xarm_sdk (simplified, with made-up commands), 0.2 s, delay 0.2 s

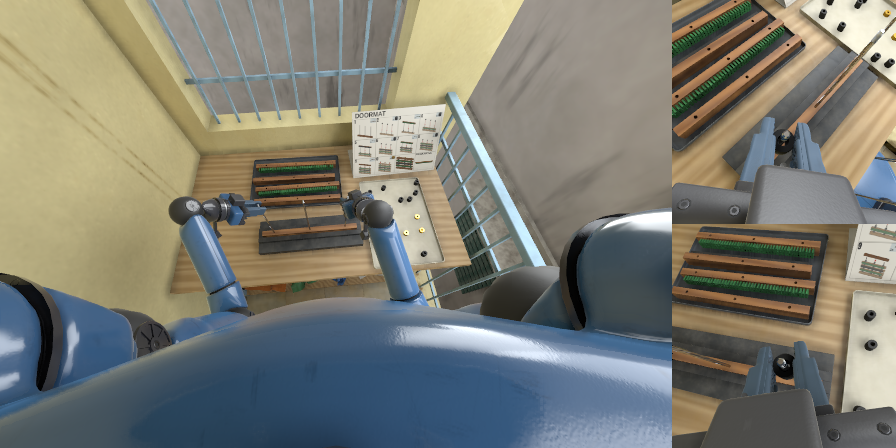R 503 -85 260, 67 24 -71, 34 -94 0, 20. L 500 214 263, 40 -59 -70, -82 -57 0, 20. Base. Camera 92 -6 918, 44 -4 -90, -10 -100 0
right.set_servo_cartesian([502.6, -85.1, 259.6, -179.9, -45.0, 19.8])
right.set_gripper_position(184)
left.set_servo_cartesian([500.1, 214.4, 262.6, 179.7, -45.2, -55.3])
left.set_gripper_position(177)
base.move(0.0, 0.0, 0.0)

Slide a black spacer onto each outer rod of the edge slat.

right.set_servo_cartesian([502.1, -85.0, 196.7, -179.9, -45.1, 19.8])
right.set_gripper_position(2)
left.set_servo_cartesian([500.5, 214.2, 198.8, 179.9, -45.1, -55.3])
left.set_gripper_position(0)
